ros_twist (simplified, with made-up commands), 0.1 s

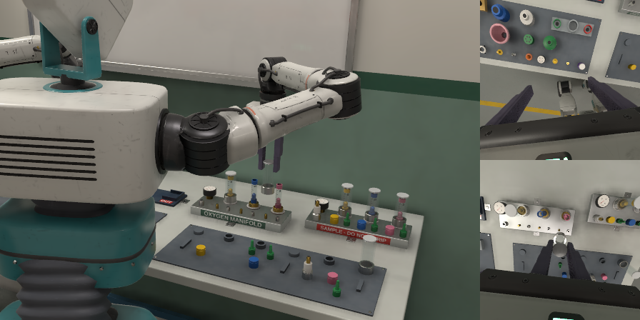R 498 -346 947, -1 0 -100, -33 -94 0, 31. L 366 141 1008, 0 0 -100, 0 -100 0, 128. Base. Camera -821 -373 1435, 94 8 -34, 9 -100 3

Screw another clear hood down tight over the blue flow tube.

right_twist: {linear: {x: 0.170, y: 0.086, z: 0.076}, angular: {x: 0.00, y: 0.00, z: 0.00}}
right_gripper: {position: 0.025}
left_twist: {linear: {x: 0.000, y: 0.000, z: 0.000}, angular: {x: 0.00, y: 0.00, z: 0.00}}
left_gripper: {position: 0.128}
cmd_vel: {linear: {x: 0.000, y: 0.000}, angular: {z: 0.00}}
